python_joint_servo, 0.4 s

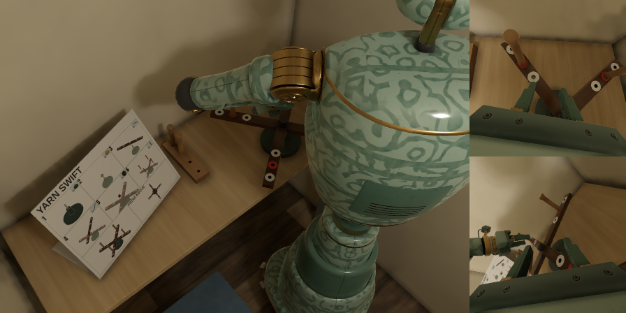R joints 0 22 -55 96 -122 0 -2, 319 45 166, 57 79 -23, 49 -55 -68, 62. L joints 28 56 -77 122 35 -98 -43, 343 296 163, 49 28 -82, 50 -86 1, 46. Torso joints 524. Base. Camera -690 325 1261, 60 4 -80, 7 -100 0
right.servo_j([-0.004, 0.392, -0.957, 1.677, -2.132, 0.003, -0.034])
right.gripper.move(0.062)
left.servo_j([0.497, 0.978, -1.345, 2.124, 0.607, -1.717, -0.759])
left.gripper.move(0.046)
torso.move(0.524)
base.move(0.000, 0.000, 0.000)

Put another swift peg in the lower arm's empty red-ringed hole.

right.servo_j([-0.003, 0.392, -0.959, 1.674, -2.131, 0.000, -0.033])
left.servo_j([0.393, 1.221, -1.408, 2.147, 0.426, -1.488, -0.646])
